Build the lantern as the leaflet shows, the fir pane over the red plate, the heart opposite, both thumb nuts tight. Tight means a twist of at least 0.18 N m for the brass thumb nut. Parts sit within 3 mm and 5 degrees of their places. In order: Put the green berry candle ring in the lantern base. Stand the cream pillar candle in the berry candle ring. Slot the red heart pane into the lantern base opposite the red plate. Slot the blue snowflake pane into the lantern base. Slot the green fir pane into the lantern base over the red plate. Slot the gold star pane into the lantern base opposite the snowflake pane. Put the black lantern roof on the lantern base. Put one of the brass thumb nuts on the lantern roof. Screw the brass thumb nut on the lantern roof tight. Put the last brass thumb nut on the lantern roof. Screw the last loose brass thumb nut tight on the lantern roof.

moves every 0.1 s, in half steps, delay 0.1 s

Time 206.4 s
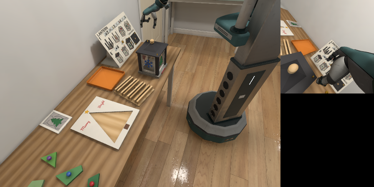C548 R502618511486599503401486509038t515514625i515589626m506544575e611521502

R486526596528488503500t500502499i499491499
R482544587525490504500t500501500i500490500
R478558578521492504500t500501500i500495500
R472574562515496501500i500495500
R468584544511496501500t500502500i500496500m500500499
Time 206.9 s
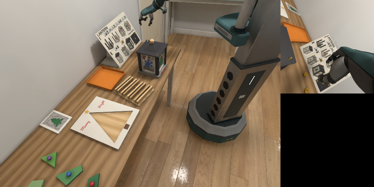C548 R497628532483596522401483498028t515518624i515578625m506544575e601531510

R467592530t501511498i501487498m500500497
R464594517t500504500i500496500m500500499
R463594510t500499500i500501500m500500501
R462594508
R462596508
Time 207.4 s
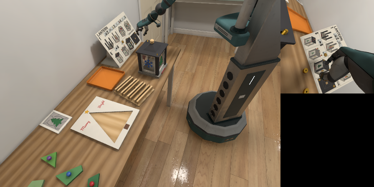C548 R487653538483595525401483496021t515522624i515572625m506543574e588552515

R463594506
R468582506
R473568504501500503500
R481546502
R489528499
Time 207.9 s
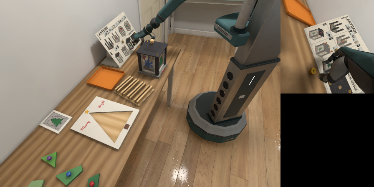C548 R478675541483595525402483496024t515520624i515574625m506544574e582574516

R495512497
hold
R500498500500500500500
R500498500
hold
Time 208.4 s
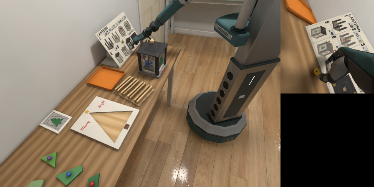C548 R477677540482595525402483496024t515520624i515574625m506543574e581576516

R500504500
R500520500
R500538500
R498540499
R498532499
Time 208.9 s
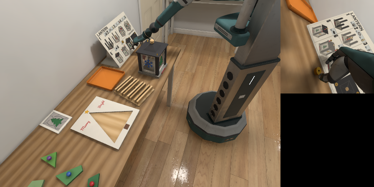C548 R477683540482595525402483496024t515520624i515574625m506543574e581581516

R500526500
R502524501
R502514501
hold
R500504500
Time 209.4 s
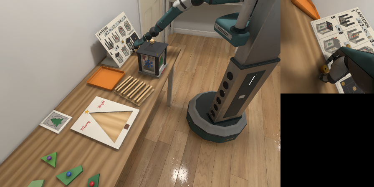C548 R477688541482595525402483496024t515520624i515574625m506543574e581586516

hold
Rt501504500i500496500
hold
Ri500496500
Rt501504500i500496500
Ri499496500
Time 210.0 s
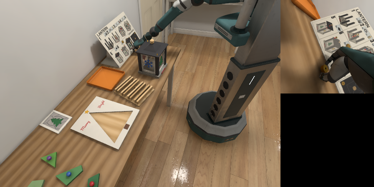C548 R477688541482595525402483496019t515523624i516570625m506543574e581586516

Ri499496500
Rt501503500i500495500
Rt500503500i500495500
Rt500504500i500495500
Rt501499500i500499500
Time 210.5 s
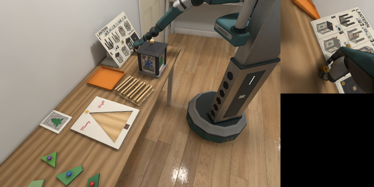C548 R477688541482595525402483496013t514526624i515564626m506543574e581586516

Rt501503500i501496499m500500499
Rt502508498i502491497m500500497
Rt502511497i502489496
Ri501490497m500500497
Rt502511497i501490497m500500497
Rt502511498m500500497
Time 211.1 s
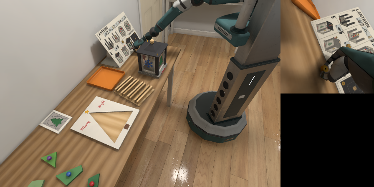C548 R477688541482595525402483496011t514527624i516562625m506544571e581586516

Rm500500497
R500498500m500500497
R500490500
R500476500t501509498i501491498m500500497
R500456500t500505499i500495499m500500497
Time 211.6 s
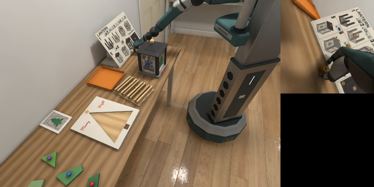C548 R477686541482595525402482496011t515527624i515562625m506544567e581584516

R501446498t500504499i500496499
R500462500t500505499i501495499m500501499
R500484500t500505499i501496499m500500501
hold
hold
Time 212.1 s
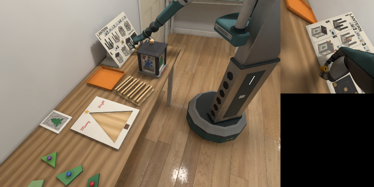C548 R477678540482595525402482496012t515526624i516563625m506544565e581577516

R521462495
R541424490
R551406488i500495498
R551410488t500506499i500493498
R548410489t500508499i501492498m500501499
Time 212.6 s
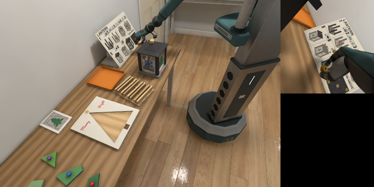C548 R485663538481595525402482496012t515526624i515563625m507544565e587555515

R549410487t500509498i501492498m500501498
R549408483t501510497i502491497
R546412472499498497500t501511497i502489497
R537426449499494497500m500500499
R526444428499488497500i501490497
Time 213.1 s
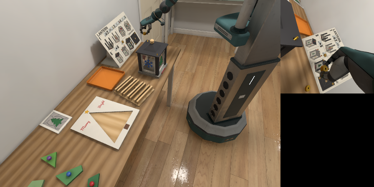C548 R497640533481595525402482495012t515527624i516562625m507545564e600533510

R515466411499486497500
R504486401499484497500
R501500402498484499500t500509498i501492498
R502506409498486499500t500508498i501493498
R503512441498490499500t500504499i501496499
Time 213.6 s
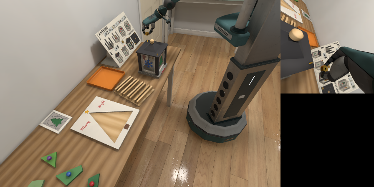C548 R500635509479595522403483482012t515527624i515562625m507545563e602528500

R501516476m500500501
R500512496m500500502
R499504497
Ri500496499m500500502
hold
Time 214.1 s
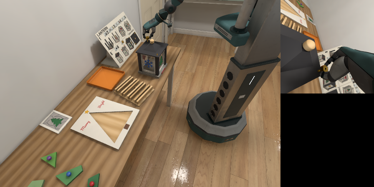C548 R500637504479596521404483479013t515526624i516563625m507545565e601529499

hold
R502502501
R502504501
R502506501
R500506500
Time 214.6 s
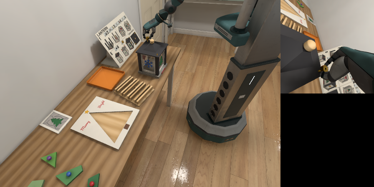C548 R500638503479596521404483479012t515526624i515563625m507545565e601529499

R500506500
R500504500
R502502501
hold
hold
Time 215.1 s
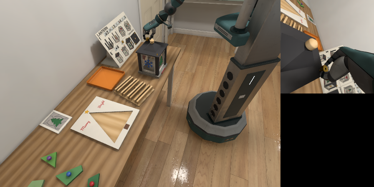C548 R501639504479596521404483479012t515526624i515563625m507545565e600530499

hold
R500502500
hold
R500504500
R500504500498502499500
R499502502489510499500
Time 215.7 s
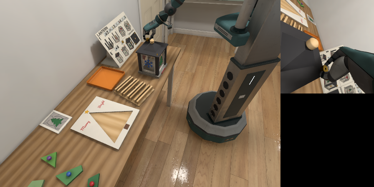C548 R500640504480596519403483481013t515526624i515563625m507545565e600531499

R498500504480518499500
R500500504480520499500
R500500504483516498500
R501500503488512498500
R501500503492508498500t501504499i501497499
